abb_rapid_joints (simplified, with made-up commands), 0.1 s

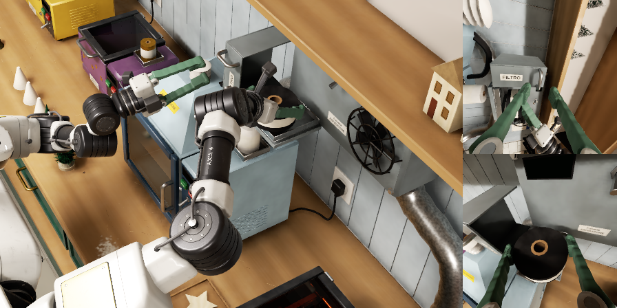R joints 140 16 -95 75 -51 -8 -55, 799 -15 511, 74 40 -54, 47 -88 0, 113. L joints 78 19 -54 124 54 -61 -95, 677 123 553, 96 -15 24, -24 -3 97, 42. Torso joints 501. Camera -34 -1066 1650, 40 59 -70, 85 -53 4
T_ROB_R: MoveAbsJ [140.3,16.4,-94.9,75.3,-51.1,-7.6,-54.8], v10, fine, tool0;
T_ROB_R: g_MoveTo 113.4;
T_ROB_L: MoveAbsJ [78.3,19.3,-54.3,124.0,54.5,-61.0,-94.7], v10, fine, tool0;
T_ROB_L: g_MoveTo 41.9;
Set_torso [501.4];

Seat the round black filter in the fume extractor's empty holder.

T_ROB_R: MoveAbsJ [138.8,12.3,-95.8,67.2,-48.9,-6.0,-58.1], v400, fine, tool0;
T_ROB_R: g_MoveTo 104.0;
T_ROB_L: MoveAbsJ [78.4,19.1,-54.4,124.0,55.3,-60.9,-95.5], v10, fine, tool0;
